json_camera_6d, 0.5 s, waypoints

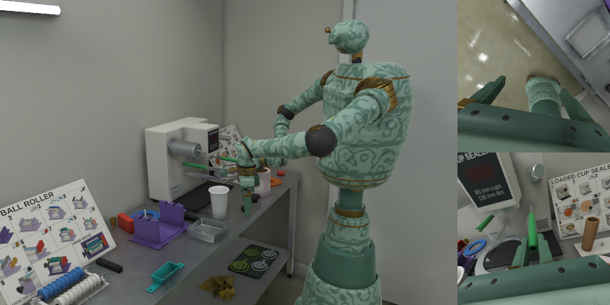R 63 48 1837, -85 8 53, 50 -24 83, 17. L 64 191 1301, 1 96 28, -2 -28 96, 110. Base. Camera 1520, -1 -96 -28
{"right": {"position": [0.063, 0.048, 1.837], "rotation": [-0.193, -0.967, -0.164, 0.498, -0.240, 0.833], "gripper": 0.017}, "left": {"position": [0.064, 0.191, 1.301], "rotation": [-1.000, 0.016, -0.020, -0.023, -0.279, 0.960], "gripper": 0.110}, "base": [0.000, 0.000, 0.000]}

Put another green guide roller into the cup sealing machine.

{"right": {"position": [-0.007, 0.038, 1.875], "rotation": [-0.193, -0.967, -0.163, 0.499, -0.240, 0.833], "gripper": 0.000}, "left": {"position": [0.064, 0.191, 1.301], "rotation": [-1.000, 0.016, -0.020, -0.023, -0.279, 0.960], "gripper": 0.110}, "base": [0.000, 0.000, 0.001]}
